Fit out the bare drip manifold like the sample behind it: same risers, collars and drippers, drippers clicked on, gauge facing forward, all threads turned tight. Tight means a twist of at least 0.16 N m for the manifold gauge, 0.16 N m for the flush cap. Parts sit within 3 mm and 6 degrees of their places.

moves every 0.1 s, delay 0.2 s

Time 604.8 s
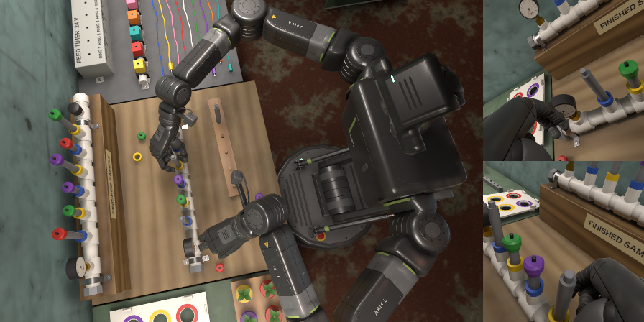C573 R452727313530588464424500435020t516522624i515571625m507544567r490541560l478541555e505687407 L490716262499600500590501543049t515484624i524419626m506421626r490459566l478461559e544681201

R496477507500501500500t500498500i500503500r500500502e500488501 L526538506t500496499m500504499
R494465511501503501500m500500502r500500502l500500502 L516535503t500499500m500501500
R494462516503506501500 L508527502t500495499i500503499m500503499
R491465529504509502500r500501502l501498502 L503514501t500501501i500501500m500500501
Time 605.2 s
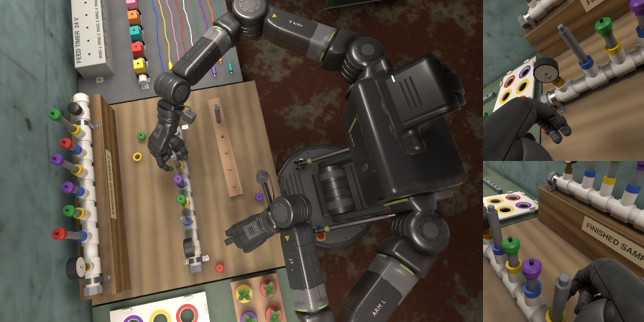C573 R451722314530588464423500436024t516520624i515574625m506544573r490540564l478541557e505683408 L503730265500600500590500543039t515480624i524425626m506426625r490459566l478461559e546688199

R488472542505512502500 L501505501t500501500m500499500
R485477552506514503500l500499501e515485523 Li500499500
R484480554506515503500e516484522 Lt500501500
R483481553507515503500
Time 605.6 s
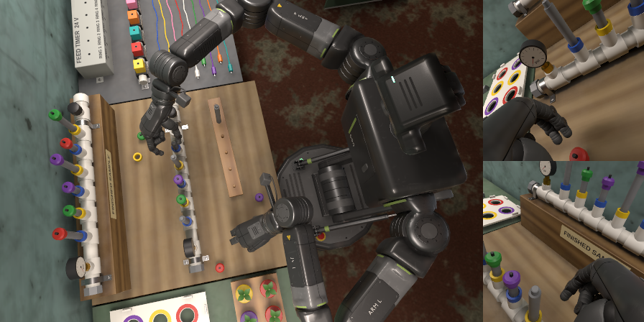C573 R448711324525590465417501444025t516519624i515575625m506544574r490540566l479539559e508678413 L504735265500600500590500543038t515480624i524426625m506426625r490459566l478461559e546690199

R484481552507515503500
R484481552507514503500l501500500 L501499499
R484481553506514503500
R484481551506513503500e510492510
